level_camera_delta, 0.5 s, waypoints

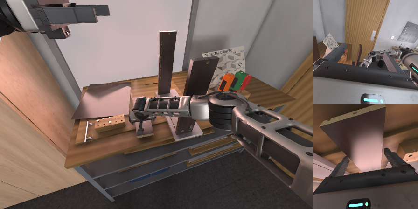R -76 506 440, -8 90 43, -98 1 -20, 105. L -123 21 315, 100 0 10, 10 0 -100, 110. Base. Camera 541, 0 66 75, 100 0 0

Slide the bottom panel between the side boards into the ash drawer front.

R500482500500500500500 L494509503505495507500 B500500500
